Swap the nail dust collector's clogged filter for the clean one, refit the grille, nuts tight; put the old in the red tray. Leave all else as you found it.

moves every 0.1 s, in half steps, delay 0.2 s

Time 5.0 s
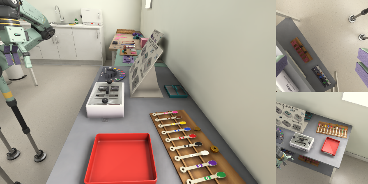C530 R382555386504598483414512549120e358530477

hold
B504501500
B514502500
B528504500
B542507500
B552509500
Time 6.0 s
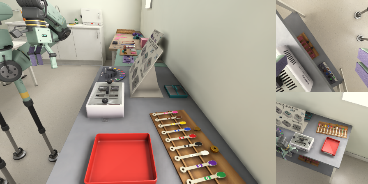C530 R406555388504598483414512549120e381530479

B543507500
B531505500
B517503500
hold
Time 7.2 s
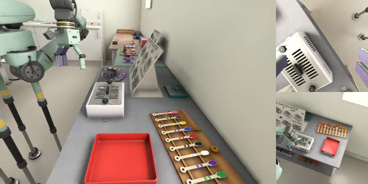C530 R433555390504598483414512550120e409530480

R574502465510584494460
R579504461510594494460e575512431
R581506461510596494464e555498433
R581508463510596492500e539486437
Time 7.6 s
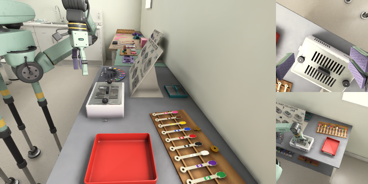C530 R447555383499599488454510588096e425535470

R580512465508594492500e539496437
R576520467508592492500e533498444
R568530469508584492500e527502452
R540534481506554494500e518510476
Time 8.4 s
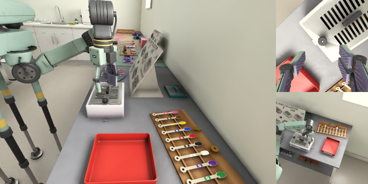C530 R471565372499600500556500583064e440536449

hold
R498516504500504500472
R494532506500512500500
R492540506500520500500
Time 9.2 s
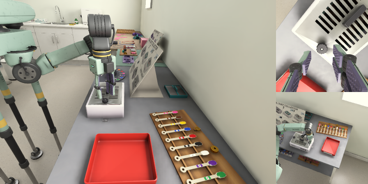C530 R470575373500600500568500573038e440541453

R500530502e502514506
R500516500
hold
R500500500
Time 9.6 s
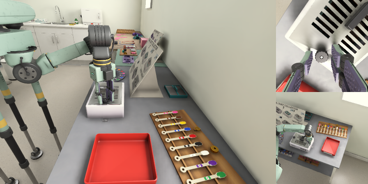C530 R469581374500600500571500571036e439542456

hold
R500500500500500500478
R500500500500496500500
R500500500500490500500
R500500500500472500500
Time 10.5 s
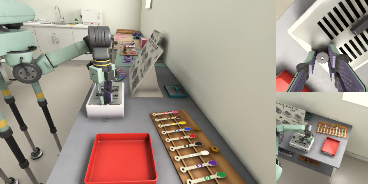C530 R469582373500600500554500584024e438541456

R502498502500390500500e490478500
R502498502502386500500e492484500
R500498502502386500500e500498500
R500498504500388500500
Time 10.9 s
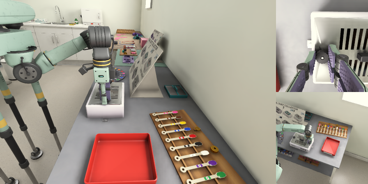C530 R469582373500600500481501598024e435535456

R500498504500388500500e500500500
R500498504502390500500
R500498502500388502500e502502498
R498498502500388502500e502506500
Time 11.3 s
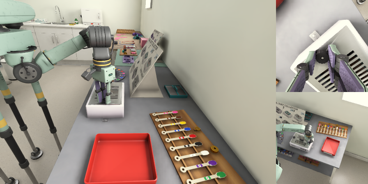C530 R469582373500600499420501559024e435534456

R498498502500386502500e504508500
R498498502502388502500e500498500
R498498502502388502500e502500498
R498498502500388502500e498496500
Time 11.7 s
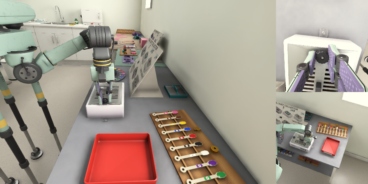C530 R469582373500600499402500481024e435534456

R498498502500390500500e500500500
R498498502500388500500e498496500
R498498500500390502500e500500500
R498498500500386502500e504506498
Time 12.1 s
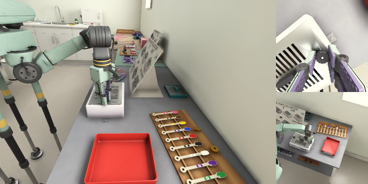C530 R469582374500600500458500409024e435534456

R498498500500386500500e502502498
R498498500500388500500e500502500
R500498500500390500500e498498500
R500498500500390500500e500498500
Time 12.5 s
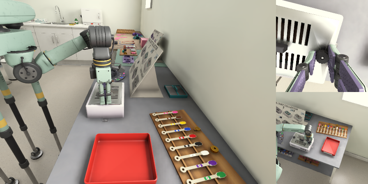C530 R469582374500600500540500408024e435534456

R500498500500396500500e500498500
R500498500500434500500
hold
R500498500500496500500
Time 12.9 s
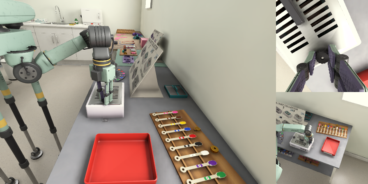C530 R469581374500600500594500465024e435534456

hold
hold
R500498500500528500510
R500498500500558500508
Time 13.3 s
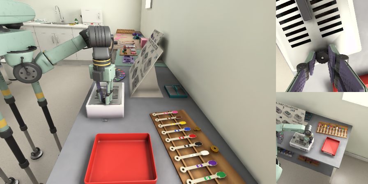C530 R469581374500600500597500475024e434533456

R500498500500584500500
R500500500500600500500e520542498
R500502500500608500500
R502502500500612500500e510522498
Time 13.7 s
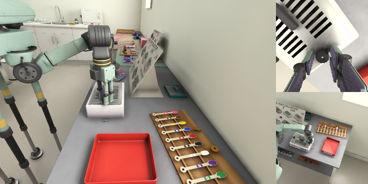C530 R469581374500600500574500433032e436537456

R500500500500610500500e502504498
R498498500500612500500e498494500
R500500500500608500500e500496498
R500500500500610500500e502504500
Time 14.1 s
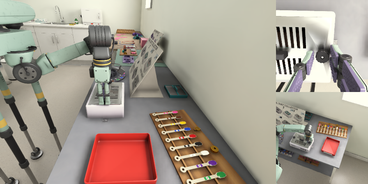C530 R469581374500600500501500400032e439543456

R500500500500610500500e500500500
R500500500500612498500e500500500
R500500500500610498500e498498502
R500500500500612500500e502506500
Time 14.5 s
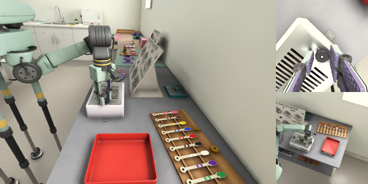C530 R469581374500600500434500425032e439542456

R500500500500610502500e498496500
R500500500500610500500
R500500500500612500500e496494504
R500500500500610500500
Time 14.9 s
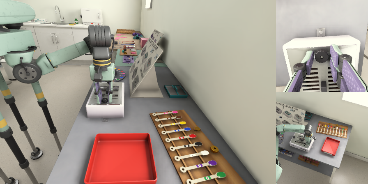C530 R469581374500600500400500509032e439542456

R500500500500612500500e500498500
R500502500500612500500e498498502
R500500500500610500500e496492500
R500498500500612500500e500498498
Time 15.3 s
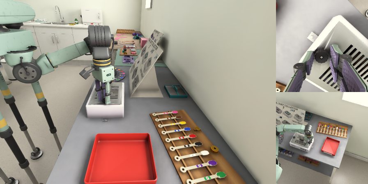C530 R469581374500600500439500579032e439543456

R502498500500612500500e502504500
R500500500500610500500e500500500
R500502500500612500500
R500500500500602500500
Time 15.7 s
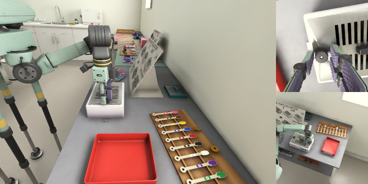C530 R469581374500600500518500598032e439542456

R500500500500564500500
R500500500
hold
hold
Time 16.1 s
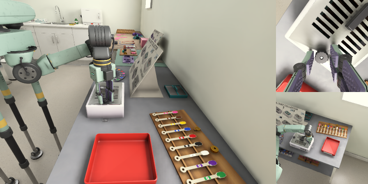C530 R469581374500600500571500570032e440546455

R500500500500496500483
R500500500500490500500
R500500500500472500500e494484502
R500500500500450500500
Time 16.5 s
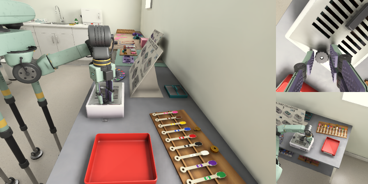C530 R469581374500600500570500572028e440546455

R500500502500422500500
R500500502500402500500
R500500502500392500500
R500500502500390500500
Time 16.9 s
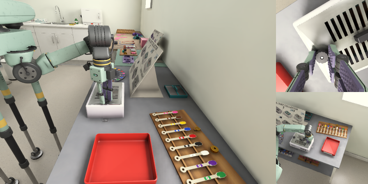C530 R469581374500600500530500595024e439542456

R500500502500388500500
R500500502500388500500e490482500
R500500502500388500500e496492500
R500500502500386500500e500500500
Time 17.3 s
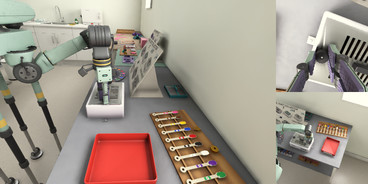C530 R469581373500600500460500592024e435534456

R500500502500390500500e504508500
R500500502500388500500e502504500
R500500502500388500500e500502500
R500500502500388500500e498498500
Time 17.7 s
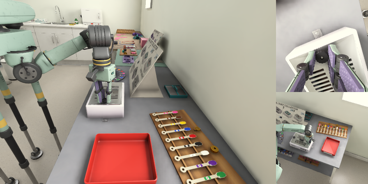C530 R469581373500600500402500522024e435534456

R500500502500390500500e500500502
R500500502500388500500e498498502
R500500502500392500500e500500500
R498500502500388500500e498498502
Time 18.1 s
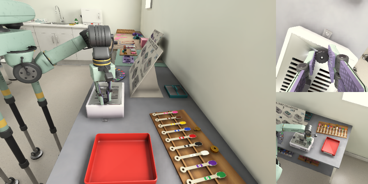C530 R469581373500600500418500442024e435534456

R498500502500390500500e502508504
R498500502500390502500e498500502
R498500502500388502500e500504502
R498500502500390500500e498498502
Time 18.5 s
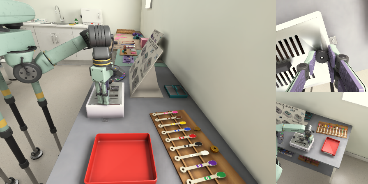C530 R469581373500600500488500401024e435534456

R498500502500388500500e500502502
R498500502500388500500e498496500
R498500502500390500500e500500500
R498500502500398500500e498496500
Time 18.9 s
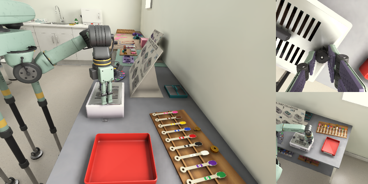C530 R469581374500600500566500425024e435534456

R500500500500438500500
R500500500500476500500
hold
hold
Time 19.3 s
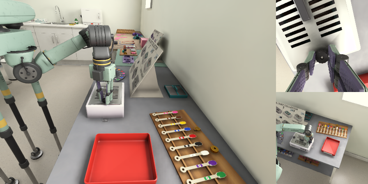C530 R469581374500600500597500474024e434533456

R500500502500528502510
R500500500500558500508
R500500500500584500500
R498500500500600500500
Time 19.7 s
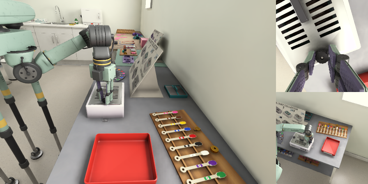C530 R469581374500600500592500462027e434533456

R500500500500610500500e520544498
R500500500500612500500
R500502500500610500500e506510498
R500500500500610500500e498494500
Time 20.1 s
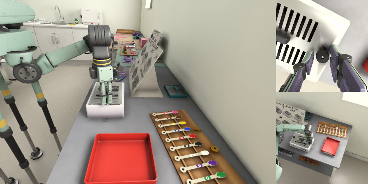C530 R469581374500600500550500413032e438541456

R500500500500610500500e496490500
R500500500500608500500
R500500500500612500500e500498500
R500500498500610500500
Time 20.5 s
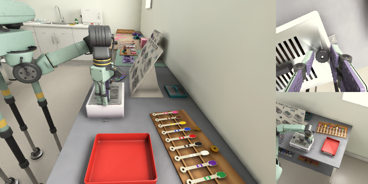C530 R469581374500600500460500408032e438542456

R500500500500610500500e496492500
R500500500500610500500
R500498500500610500500e498500504
R500500500498612500500e500500502
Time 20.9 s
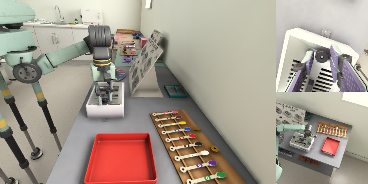C530 R469581374500600500409500458032e439542456

R500502500500610500500e496494504
R500500500500610500500e498496500
R500500500500610500500e502506500
R500500500500610500500e500500500
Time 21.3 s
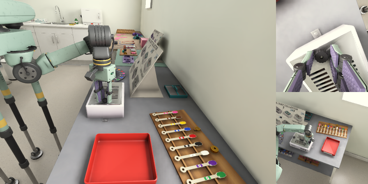C530 R469581374500600500413500549032e438542456

R500500500500608500500
R500500500500610500500e500500500
R500500500500612500500e500500500
R500498500500610500500e496492502
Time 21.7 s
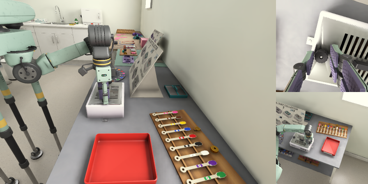C530 R469581374500600500477500597032e439543456

R500500500500612500500e500500500
R500500500500602500500
R500500500500566500500
R500502500500524500500
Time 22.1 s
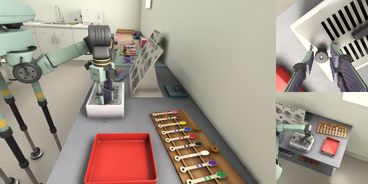C530 R469581374500600500548500588032e439542456

R500500500
hold
R500500500500498500483
R500500500500496500500
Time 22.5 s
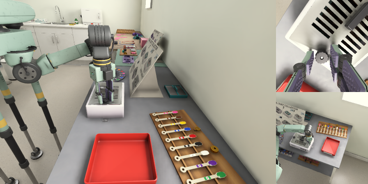C530 R469581374500600500571500570032e440545456

R500500500500490500500
R500500500500472500500
R502500502500450500500
R502500502500422500500
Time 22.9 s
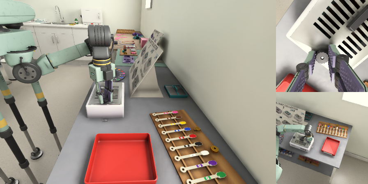C530 R469581374500600500569500573025e440545456

R502500502500398500500
R502500502502390500500e480456502
R502498502502386500500
R502498502502388500500e486472500
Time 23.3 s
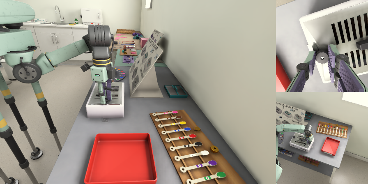C530 R469581373500600499522501598024e438540456

R502498504502386500500e492486500
R500498504502386500500e498496500
R500498504502390500500e498496500
R500498504502388500500e502504500
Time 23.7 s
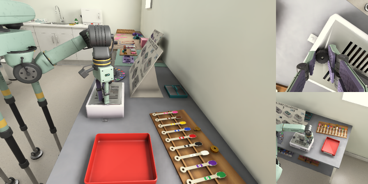C530 R469581373500600499441500581024e435534456

R500498504500388500500e498496500
R498498504500386500500e500500500
R498498504502388502500e496492500
R498498504502390502500e500498498
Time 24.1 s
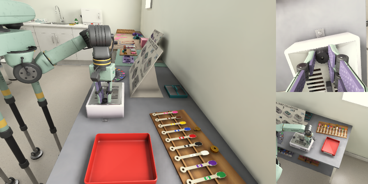C530 R469581373500600499400500501024e435534456

R498496504502388502500e500500500
R498496502500388502500e502504500
R498496502500388500500e498498502
R498496502500390500500e500500500
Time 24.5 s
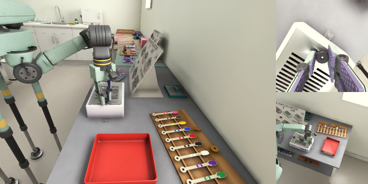C530 R469581373500600500432500426024e435534456

R498496502500390502500e498494500
R498496500500388502500e500498498
R498496500500386500500e504506500
R498496500500390500500e502502498
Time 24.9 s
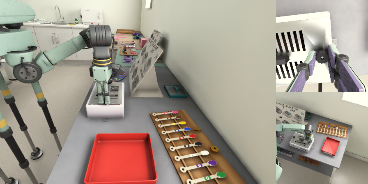C530 R469581374500600500497500400024e434534456

R498496500500392500500e500498498
R498496500500388500500e498494498
R500494500500396500500
R500496500500436500500
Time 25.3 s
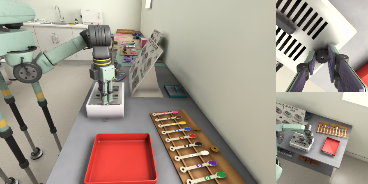C530 R469581374500600500580500440024e435534456

R500496500500476500500
hold
hold
R500500500
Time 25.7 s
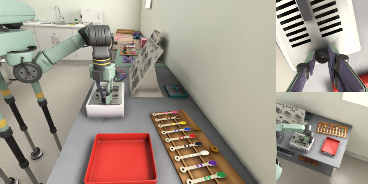C530 R469581374500600500597500475024e433531456

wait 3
R500498500500528500510
R500496500500558500508
R500496500500584502500
R500500500500600502500
R500502500500608500500
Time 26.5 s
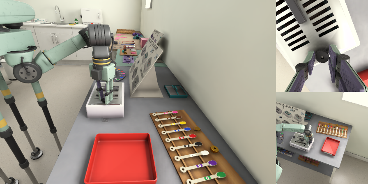C530 R469580374501600500589499455030e434533456

R498502500500610498500e520542496
R498500500500610498500e512524496
R500500500500608500500e504506498
R500500500500612500500e498492498
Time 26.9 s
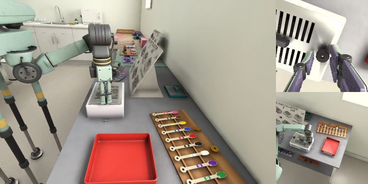C530 R469580374500600500530500405032e438541456

R500502500500612500500e500498498
R500500500500610500500e504508498
R500500500500612500500e500500500
R500502500500610500500e500500500
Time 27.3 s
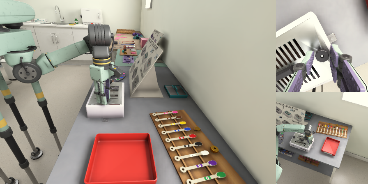C530 R469580374500600500451500413032e438542456

R500500500500610500500e498496500
R500500500500610500500
R500500500500612500500e498496502
R500502498500610500500
